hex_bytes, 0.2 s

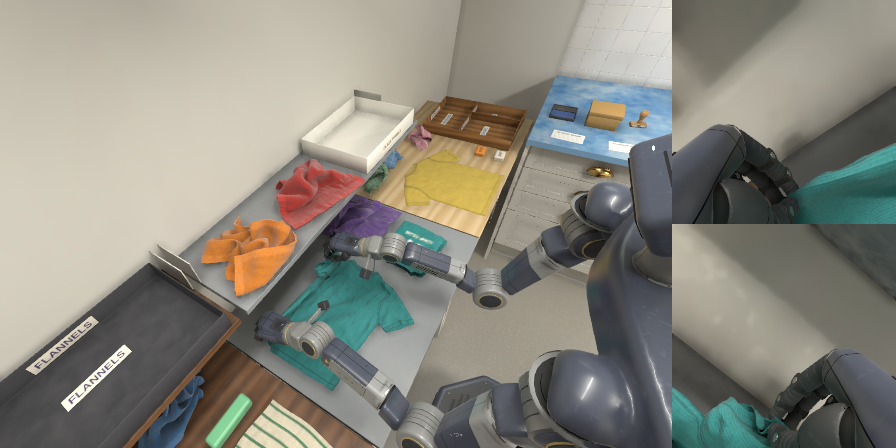R -84 849 686, -45 87 22, -78 -50 38, 0, tips 16 42 122, 21 57 126, 4 56 124, -12 51 122, -27 53 109. L -269 908 470, -37 91 20, 80 42 -43, 0, tips 15 -44 122, 21 -58 125, 3 -56 125, -12 -52 122, -28 -53 109. Base. Camera 978, -6 71 70, 100 8 0

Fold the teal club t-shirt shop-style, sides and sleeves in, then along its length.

83770A7EF81680480AFF28008008008008008008008008008008008008008008007EA8617FF8007F87EFFFF800800800800800800800800800800800800800800800800800800
